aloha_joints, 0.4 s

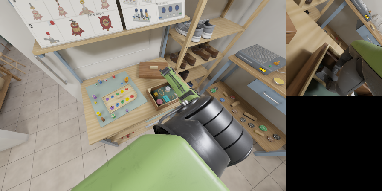R joints 13 40 64 -90 84, 376 -585 902, -19 2 -98, -19 -98 2, 7, tips 16 31 124, 16 62 125, 7 45 62, -10 43 56. Torso joints 858. Base. Camera 106 -41 1599, 43 -31 -85, -59 -81 0
[0.224, 0.694, 1.121, -1.567, 1.463, 0.07, 0.016, 0.031, 0.124, 0.016, 0.062, 0.125, 0.007, 0.045, 0.062, -0.010, 0.043, 0.056, 0.858, 0.000, 0.000, 0.000]

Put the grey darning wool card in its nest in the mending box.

[0.215, 0.726, 1.220, -1.676, 1.456, 0.09, 0.016, 0.030, 0.124, 0.016, 0.064, 0.126, 0.007, 0.044, 0.066, -0.010, 0.041, 0.060, 0.858, 0.000, 0.000, 0.000]
